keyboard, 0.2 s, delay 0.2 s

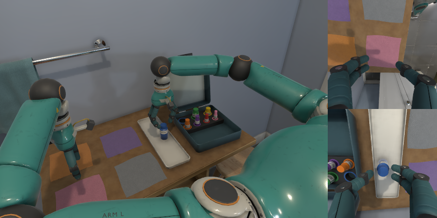R -26 503 695, -1 100 0, -89 0 -45, 39, tips 0 -29 146, 12 28 147, -12 28 147. L -281 452 428, -1 100 -1, 47 0 -88, 59, tips 0 39 145, 12 -38 147, -12 -38 146. Camera 593, -3 54 84, 100 5 0

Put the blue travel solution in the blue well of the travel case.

R> f6 s1 x1
